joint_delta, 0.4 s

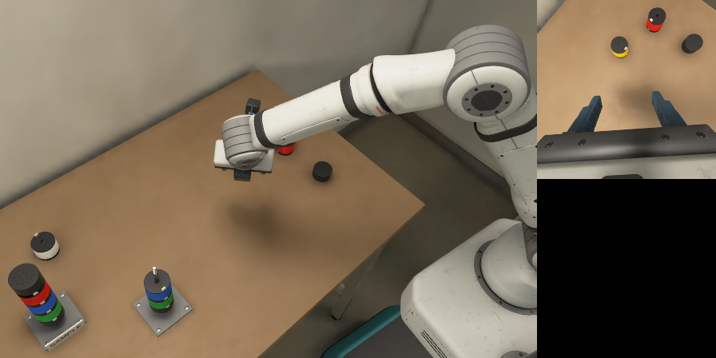R joints -45 37 95 -35 50 -75, 540 343 198, 35 -27 -90, -61 -80 1, 72. Torso joints 570. Camera 33 712 1009, 45 -39 -80, -56 -83 9

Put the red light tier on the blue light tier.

R610527517468468539500
